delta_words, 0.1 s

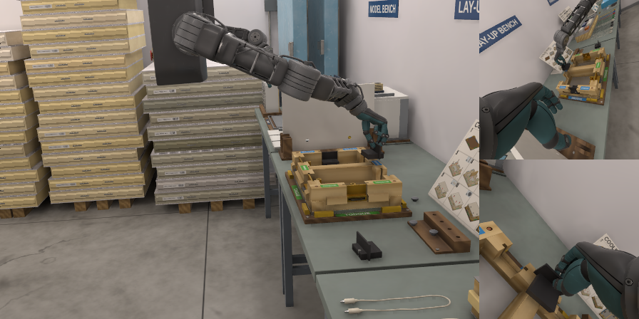R 456 481 1636, 3 98 -20, 98 1 19, 0, tips 15 41 123, 23 57 125, 6 56 124, -10 43 55. L 140 312 2056, 0 100 0, -76 0 65, 53, tips 15 -13 124, 23 -80 125, 6 -81 126, -10 -40 66. Base. Camera 657, -2 30 95, 100 6 0

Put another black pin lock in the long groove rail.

R right 2 up 1 away 52 cw 4t501514494i499492497m500493497r500500500 L tipaway 0 close 1t500500500i500500500m500500500r500500500 B500500500
